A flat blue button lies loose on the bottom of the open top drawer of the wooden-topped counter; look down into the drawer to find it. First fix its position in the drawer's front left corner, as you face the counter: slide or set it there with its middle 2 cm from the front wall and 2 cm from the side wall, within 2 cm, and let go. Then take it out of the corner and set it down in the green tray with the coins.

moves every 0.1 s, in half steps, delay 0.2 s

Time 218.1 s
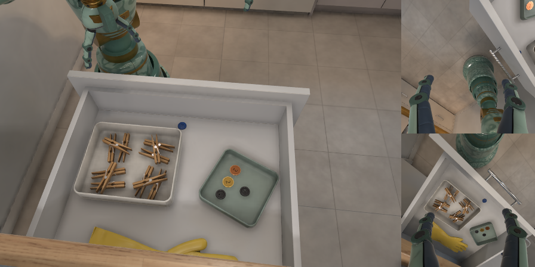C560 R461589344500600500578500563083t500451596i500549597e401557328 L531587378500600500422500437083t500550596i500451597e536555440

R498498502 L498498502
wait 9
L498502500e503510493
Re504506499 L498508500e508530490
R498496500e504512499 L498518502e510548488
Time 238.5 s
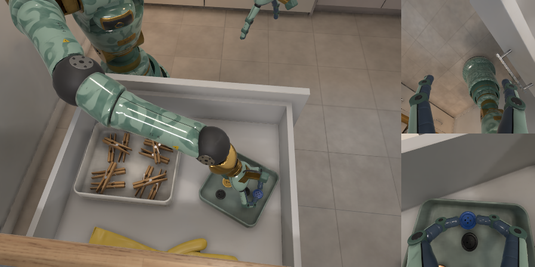C560 R528643296558577474459500409017t500485584i500513585e447596333 L531604378500600500422500437083t500550596i500451597e542588434

hold
hold
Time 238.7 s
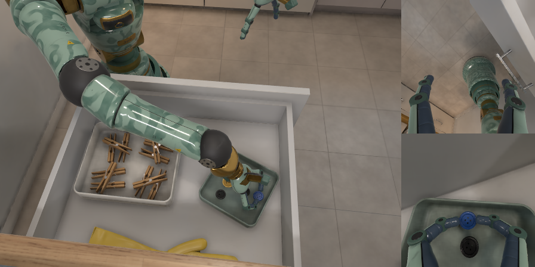C560 R529645296558577474459500409017t500485584i500513585e448597334 L531604378500600500422500437083t500550596i500451597e542588434

hold
Rt500501500i500498499
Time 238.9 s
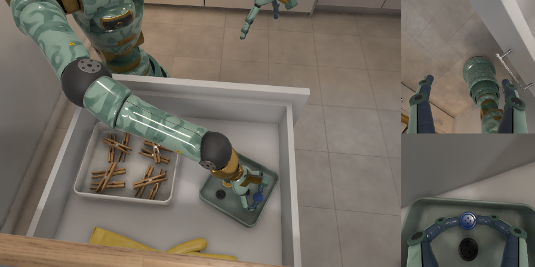C560 R529646295558577474459500409017t500485584i500513585e448597334 L531604378500600500422500437083t500550596i500451597e542588434

R496498503t500499500i500499500
Rt500498500i500502500
Rt500497500i500504500
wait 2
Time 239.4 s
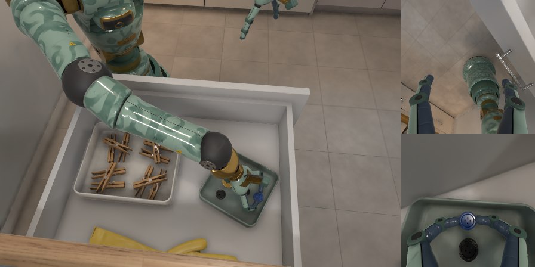C560 R529646295558577474459500409019t500484584i500514585e448598334 L531604378500600500422500437083t500550596i500451597e542588434

hold
hold
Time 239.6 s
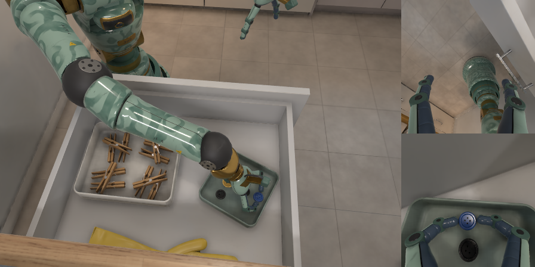C560 R529646295558577474459500409024t500482584i500517585e448598334 L531604378500600500422500437083t500550596i500451597e542588434

R494492503
R491480506
R485460509t500493501i500507500
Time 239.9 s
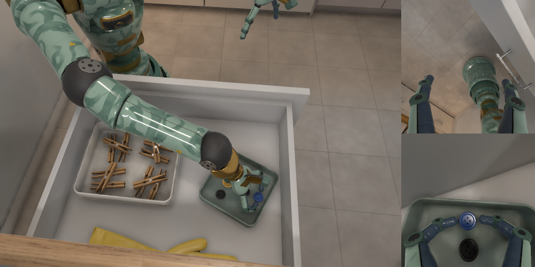C560 R529646295558577474459500409024t500482584i500517585e448597334 L531604378500600500422500437083t500550596i500451597e542588434

R479440510500500502500e480452489
R472426513503500506500
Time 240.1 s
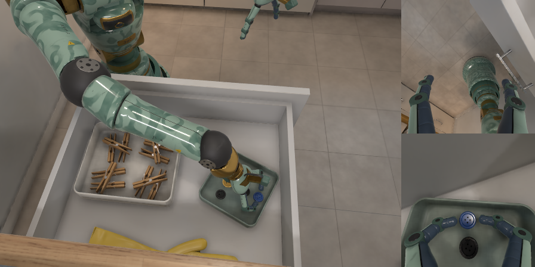C560 R528643296558577474459500409024t500482584i500517585e446594333 L531604378500600500422500437083t500550596i500451597e542588434

R460416517506500509500
R456416518506500511500t500500499
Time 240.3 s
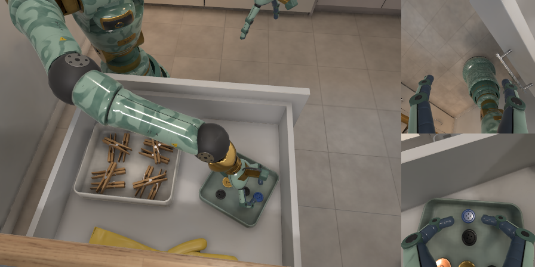C560 R526636297557578474459500409035t500476585i500522585e443587331 L531604378500600500422500437083t500550596i500451597e542588434

R460426517504500511500
R468440514504500511500
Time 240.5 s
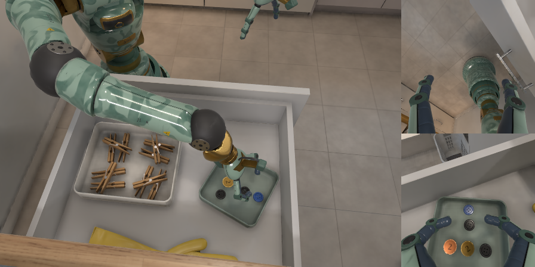C560 R522627299554581476459500409037t500475585i500524585e438581330 L531604378500600500422500437083t500550596i500451597e542588434

R476452512503500508500
R483468509503500504500
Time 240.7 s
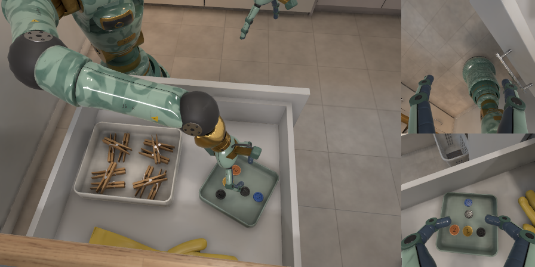C560 R518618301550584477459500409037t500476584i500524585e436576330 L531604378500600500422500437083t500550596i500451597e542588434

R490486504
hold
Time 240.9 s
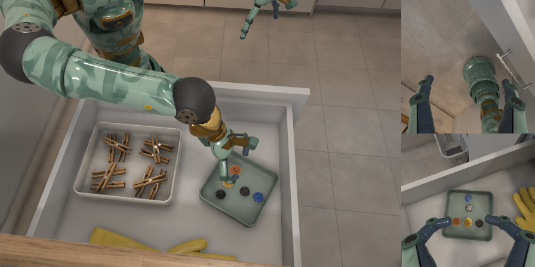C560 R516615301549585478459500409037t500476584i500524585e434574330 L531604378500600500422500437083t500550596i500451597e542588434

hold
R496498503
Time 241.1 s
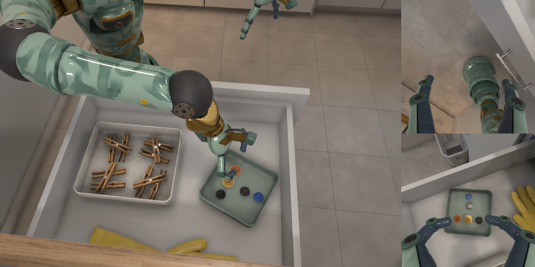C560 R516614302548585478459500409037t500476584i500524585e434574330 L531604378500600500422500437083t500550596i500451597e542588434

hold
hold
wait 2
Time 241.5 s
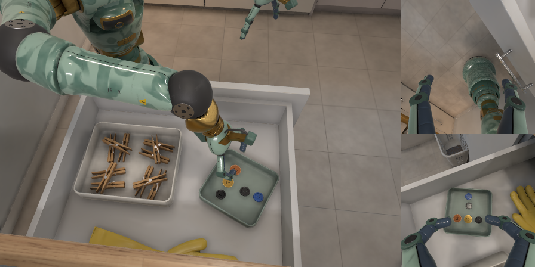C560 R516614302548585478459500409037t500476584i500524585e434574330 L531604378500600500422500437083t500550596i500451597e542588434

R498498500
R500498500
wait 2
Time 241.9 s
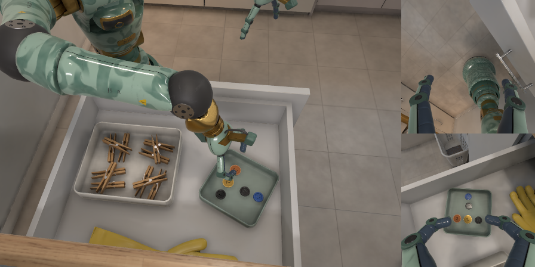C560 R516614301548585478459500409037t500476584i500524585e434574330 L531604378500600500422500437083t500550596i500451597e542588434

hold
hold
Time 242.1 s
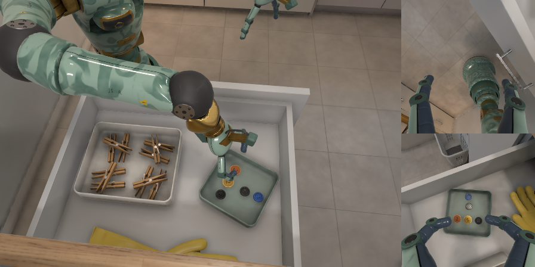C560 R516614301548585478459500409037t500476584i500524585e434574330 L531604378500600500422500437083t500550596i500451597e542588434

hold
hold
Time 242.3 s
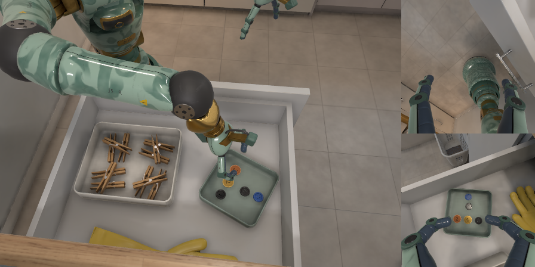C560 R516614301548585478459500409037t500476584i500524585e434574330 L531604378500600500422500437083t500550596i500451597e542588434

hold
hold
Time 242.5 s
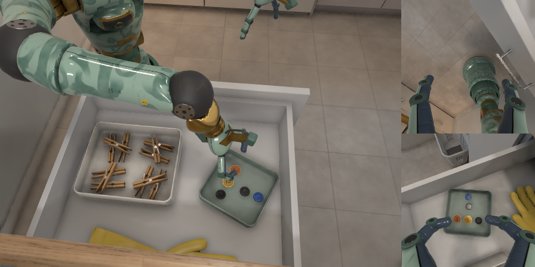C560 R516614301548585478459500409037t500476584i500524585e434574330 L531604378500600500422500437083t500550596i500451597e542588434

hold
hold
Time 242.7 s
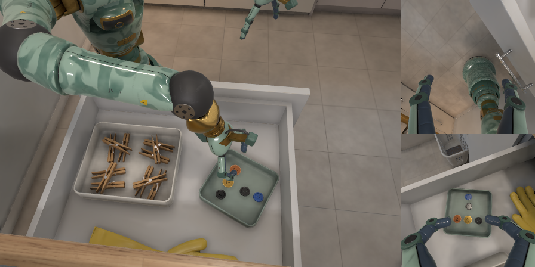C560 R516614301548585478459500409037t500476584i500524585e434574330 L531604378500600500422500437083t500550596i500451597e542588434

done
